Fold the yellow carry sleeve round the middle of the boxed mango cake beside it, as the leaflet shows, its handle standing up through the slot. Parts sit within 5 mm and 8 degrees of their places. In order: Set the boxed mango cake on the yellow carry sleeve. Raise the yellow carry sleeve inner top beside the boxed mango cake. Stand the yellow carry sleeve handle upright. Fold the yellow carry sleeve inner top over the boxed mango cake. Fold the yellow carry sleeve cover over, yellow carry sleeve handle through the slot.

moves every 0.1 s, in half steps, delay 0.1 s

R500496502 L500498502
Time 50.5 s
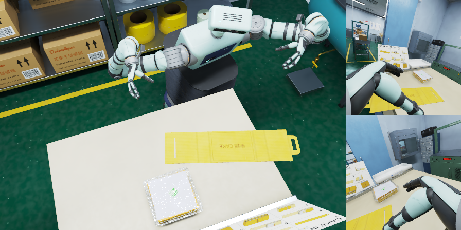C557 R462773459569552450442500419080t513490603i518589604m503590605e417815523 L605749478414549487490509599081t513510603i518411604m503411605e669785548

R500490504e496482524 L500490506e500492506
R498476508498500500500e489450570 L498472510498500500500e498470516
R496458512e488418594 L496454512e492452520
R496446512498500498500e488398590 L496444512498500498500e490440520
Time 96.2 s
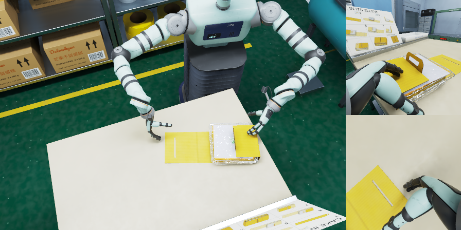C557 R480818430583554486444580478080t513489603i518589604m503590605e431777512 L578814438430571507513502599081t513511603i518411604m503411605e661789514

hold
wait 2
R504496501
hold
R502498500 Lm496505502
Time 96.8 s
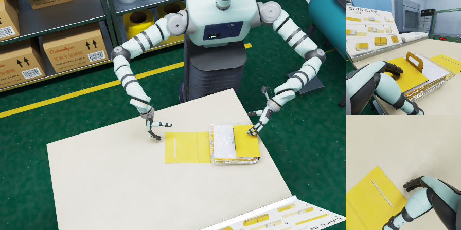C557 R481817430583554486444580478080t513489603i518589604m503590605e431777512 L578814438430571507513502599081t513511603i518411604m503410605e661789514

hold
hold
hold
hold
hold
hold
hold
Lm496505500
hold
hold
hold
hold
hold
hold
hold
Lm497505502
hold
hold
hold
hold
Lm496505501
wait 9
R508508500
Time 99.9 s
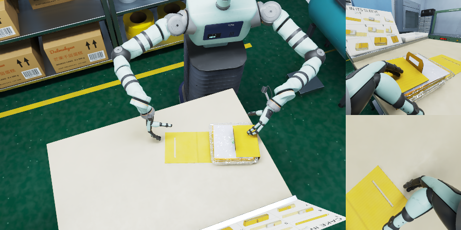C557 R481818430583554486444580478080t513489603i518589604m503590605e431777512 L578814438430571507513502599081t513511603i518411604m504410605e661789514

R516518500
R520512500
R520504502
R518500502
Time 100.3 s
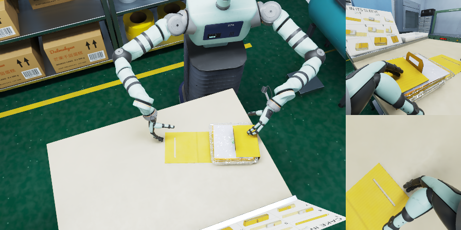C557 R484820430583555486444580478080t513489603i518589604m504587605e432779511 L578814438430571507513502599081t513511603i518411604m504410605e661789514

R518498502m499503500
R512488501m499504500
R508478502
R508470502
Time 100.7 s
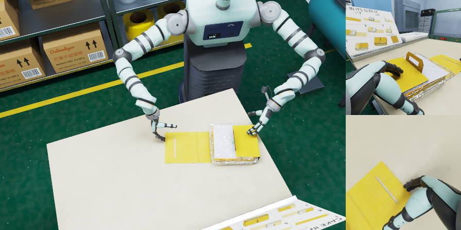C557 R486818430583555486444580478080t513489603i518589604m503592605e433778510 L578814438430571507513502599081t513511603i518411604m504410605e661789514

R508462502500500500500
R512446501m500497500
R518434502m501496500
R526428504m501494501
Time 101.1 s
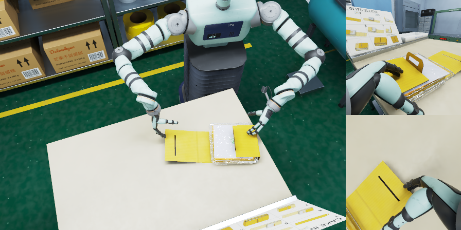C557 R488807430582555485443579478080t513489603i518589604m503595604e433773508 L578814438430571507513502599081t513511603i518411604m504410605e661789514

R534428503m501493501
R543434501m501492502
R549440503m500492502
R549454503m500492502
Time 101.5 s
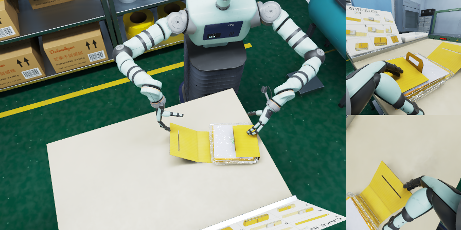C557 R496793430582555485443579479080t513489603i518589604m504591605e436767504 L578814438430571507513502599081t513511603i518411604m504410605e661789514

R538470502
R502494502498498498500
R465516502497498495500e481520520
R442530502495496495500m500501500
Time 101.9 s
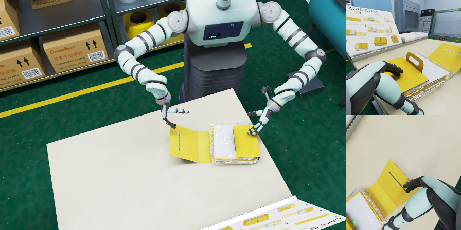C557 R496792430583554486444580477080t513489603i518589604m504585606e436767504 L578815438430571508513502599081t513511603i518411604m504410605e661789514

R436540500493496496500m500503500 Lm495505500
R448554503491496496500m500504499
R462568506489494495500
R474576507488494497500 Lm495505501
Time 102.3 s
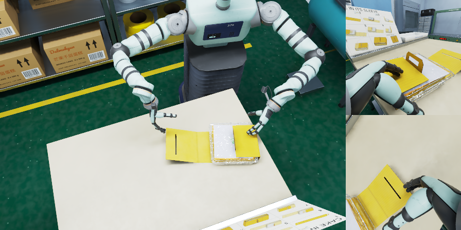C557 R485804431585550485448580469080t513489603i518589604m504589605e430773513 L578815438430571508513502599081t513511603i518411604m503410604e661789514

R482576506488494497500m500501500
R490564506491496496500
R495546505493496496500
R497522503 Lm496505502
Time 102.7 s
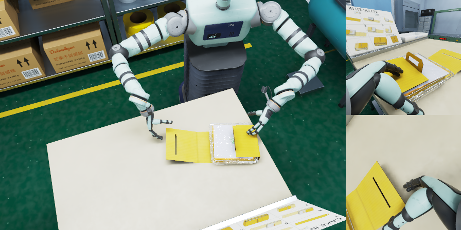C557 R482818432587547485451578461080t513489603i518589604m504590605e428780518 L578814438430571508513502599081t513511603i518411604m503410605e661789514

hold
R502498502
hold
hold
hold
hold
hold
hold
Lm496505501
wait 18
Lm497505501
hold
R512498501498500502500
